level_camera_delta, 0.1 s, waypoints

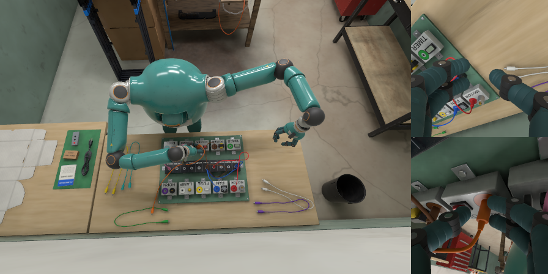R -49 1068 368, 42 81 41, -88 24 41, 18, tips 0 -18 146, 12 16 146, -12 18 147. L 361 887 340, -20 98 -4, 77 13 -63, 21, tips 0 19 146, 12 -18 147, -12 -18 147. Base. Camera 1951, -1 93 38, 100 1 0

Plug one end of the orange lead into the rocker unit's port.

R498502501500500500508t500499499i500514503m500500500 L500500501500500500501t500500500i500500500m500500501 B500500500
